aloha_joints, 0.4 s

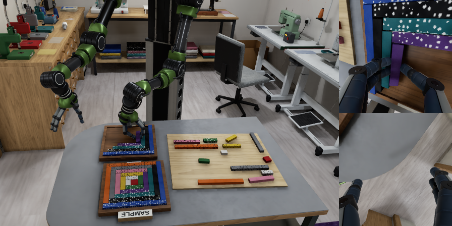R joints -9 45 40 14 -110 22, 685 -99 97, 20 2 -98, 96 -22 19, 126, tips 0 -75 146, 12 74 147, -12 74 147. L joints -5 12 85 15 -84 127, 535 187 40, -18 30 -94, 50 -79 -35, 15, tips 0 17 145, 12 -15 146, -12 -16 146. Torso joints 732. Base. Camera 1437 773 828, -77 -36 -52, -45 89 4
[-0.096, 0.208, 1.475, 0.268, -1.465, 2.224, 0.12, 0.000, 0.017, 0.145, 0.012, -0.015, 0.146, -0.012, -0.016, 0.146, -0.160, 0.794, 0.690, 0.248, -1.924, 0.390, 1.00, 0.000, -0.075, 0.146, 0.012, 0.074, 0.147, -0.012, 0.074, 0.147, 0.732, 0.000, 0.000, 0.000]

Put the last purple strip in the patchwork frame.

[-0.095, 0.207, 1.475, 0.269, -1.463, 2.224, 0.18, 0.000, 0.020, 0.145, 0.012, -0.019, 0.146, -0.012, -0.019, 0.146, -0.160, 0.793, 0.690, 0.248, -1.924, 0.390, 1.00, 0.000, -0.075, 0.146, 0.012, 0.074, 0.147, -0.012, 0.074, 0.147, 0.732, 0.000, 0.000, -0.001]
